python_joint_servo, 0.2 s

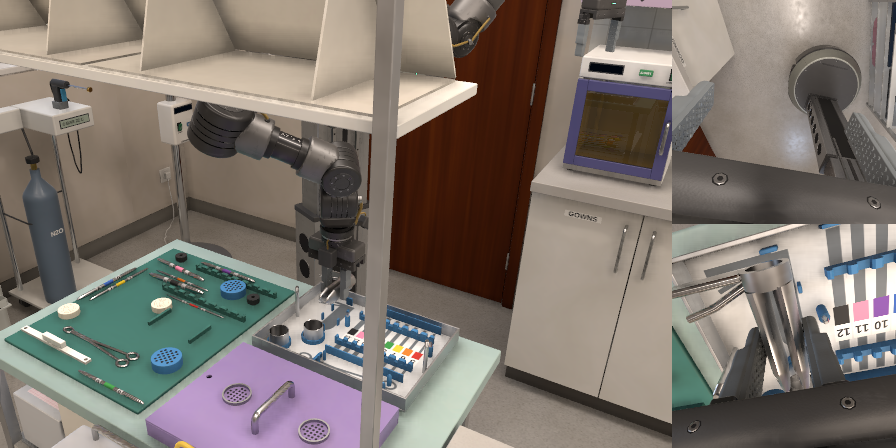R joints 78 52 -109 116 -68 -18 -141, 400 -338 76, -1 0 -100, 92 40 -1, 31. L joints -12 140 26 114 -72 46 139, 401 413 510, 0 0 -100, 0 -100 0, 110. Torso joints 929. Base. Camera 1314 -957 760, -75 50 -43, 55 83 1
right.servo_j([1.365, 0.900, -1.895, 2.026, -1.185, -0.318, -2.467])
right.gripper.move(0.031)
left.servo_j([-0.201, 2.441, 0.457, 1.993, -1.252, 0.809, 2.432])
left.gripper.move(0.110)
torso.move(0.929)
base.move(0.000, 0.000, 0.000)

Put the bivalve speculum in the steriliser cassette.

right.servo_j([1.322, 0.891, -1.903, 1.984, -1.136, -0.348, -2.512])
right.gripper.move(0.022)
left.servo_j([-0.200, 2.440, 0.456, 1.994, -1.252, 0.809, 2.432])
